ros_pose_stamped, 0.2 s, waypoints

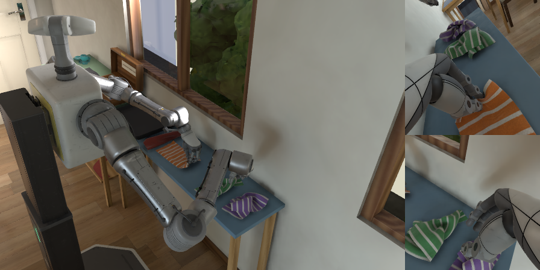R 546 -336 153, -9 33 -94, 96 26 0, 31, tips 15 27 134, 25 75 136, 7 74 135, -11 43 71. L 562 -16 35, 0 1 -100, -12 99 1, 0, tips 17 -39 135, 26 -54 136, 6 -54 136, -11 -45 63. Base. Camera -283 -1148 1137, 52 65 -56, 79 -61 3
right_pose: {position: {x: 0.5459, y: -0.3363, z: 0.1530}, orientation: {x: -0.598, y: -0.782, z: -0.105, w: 0.138}}
right_gripper: {position: 0.0312}
right_thumb: {thumb_x: 0.0147, thumb_y: 0.0270, thumb_z: 0.1342}
right_index: {index_x: 0.0253, index_y: 0.0748, index_z: 0.1357}
right_middle: {middle_x: 0.0067, middle_y: 0.0740, middle_z: 0.1349}
right_ring: {ring_x: -0.0107, ring_y: 0.0434, ring_z: 0.0713}
left_pose: {position: {x: 0.5617, y: -0.0163, z: 0.0349}, orientation: {x: 0.062, y: -0.998, z: -0.006, w: 0.001}}
left_gripper: {position: 0.0000}
left_thumb: {thumb_x: 0.0166, thumb_y: -0.0391, thumb_z: 0.1353}
left_index: {index_x: 0.0262, index_y: -0.0537, index_z: 0.1356}
left_middle: {middle_x: 0.0063, middle_y: -0.0545, middle_z: 0.1359}
left_ring: {ring_x: -0.0107, ring_y: -0.0445, ring_z: 0.0627}
base: {forward: 0.0000, left: 0.0000, turn_left: 0.000}

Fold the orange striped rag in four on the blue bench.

right_pose: {position: {x: 0.5460, y: -0.3362, z: 0.1528}, orientation: {x: -0.598, y: -0.782, z: -0.105, w: 0.138}}
right_gripper: {position: 0.0306}
right_thumb: {thumb_x: 0.0146, thumb_y: 0.0266, thumb_z: 0.1336}
right_index: {index_x: 0.0253, index_y: 0.0749, index_z: 0.1357}
right_ring: {ring_x: -0.0108, ring_y: 0.0434, ring_z: 0.0714}
left_pose: {position: {x: 0.5617, y: -0.0123, z: 0.0482}, orientation: {x: 0.062, y: -0.998, z: -0.005, w: 0.001}}
left_thumb: {thumb_x: 0.0183, thumb_y: -0.0546, thumb_z: 0.1305}
left_index: {index_x: 0.0242, index_y: -0.0480, index_z: 0.1331}
left_middle: {middle_x: 0.0061, middle_y: -0.0478, middle_z: 0.1325}
left_ring: {ring_x: -0.0107, ring_y: -0.0452, ring_z: 0.0607}
base: {forward: 0.0000, left: -0.0001, turn_left: 0.000}
